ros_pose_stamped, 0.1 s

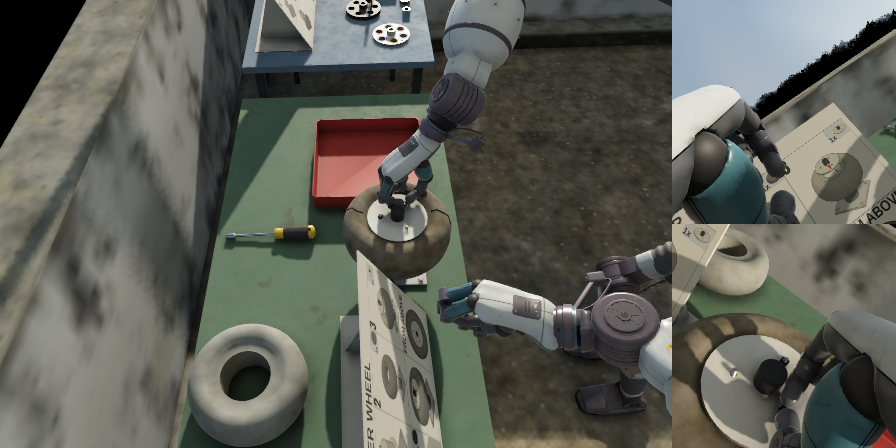R 751 -29 175, -5 12 -99, 96 29 -1, 0, tips 24 45 133, 27 70 135, 9 55 83. L 690 296 258, 55 -13 -83, -80 19 -56, 6, tips 24 -39 133, 26 -77 136, 9 -55 93. Base. Camera 840 686 1043, 5 -60 -80, -100 -3 -4
right_pose: {position: {x: 0.7508, y: -0.0292, z: 0.1750}, orientation: {x: -0.596, y: -0.801, z: -0.033, w: 0.055}}
right_gripper: {position: 0.0000}
right_thumb: {thumb_x: 0.0240, thumb_y: 0.0453, thumb_z: 0.1333}
right_index: {index_x: 0.0272, index_y: 0.0696, index_z: 0.1353}
right_middle: {middle_x: 0.0088, middle_y: 0.0552, middle_z: 0.0835}
left_pose: {position: {x: 0.6897, y: 0.2962, z: 0.2585}, orientation: {x: -0.594, y: 0.748, z: -0.232, w: 0.182}}
left_gripper: {position: 0.0059}
left_thumb: {thumb_x: 0.0243, thumb_y: -0.0394, thumb_z: 0.1333}
left_index: {index_x: 0.0262, index_y: -0.0768, index_z: 0.1359}
left_middle: {middle_x: 0.0086, middle_y: -0.0545, middle_z: 0.0927}
base: {forward: 0.0000, left: 0.0000, turn_left: 0.000}

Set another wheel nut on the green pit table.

right_pose: {position: {x: 0.7524, y: -0.0290, z: 0.1751}, orientation: {x: -0.527, y: -0.847, z: -0.036, w: 0.063}}
right_thumb: {thumb_x: 0.0260, thumb_y: 0.0543, thumb_z: 0.1283}
right_index: {index_x: 0.0292, index_y: 0.0615, index_z: 0.1313}
right_middle: {middle_x: 0.0088, middle_y: 0.0552, middle_z: 0.0805}
left_pose: {position: {x: 0.6900, y: 0.2970, z: 0.2580}, orientation: {x: -0.595, y: 0.748, z: -0.231, w: 0.182}}
left_gripper: {position: 0.0058}
left_thumb: {thumb_x: 0.0244, thumb_y: -0.0395, thumb_z: 0.1333}
left_index: {index_x: 0.0261, index_y: -0.0767, index_z: 0.1358}
left_middle: {middle_x: 0.0085, middle_y: -0.0540, middle_z: 0.0919}
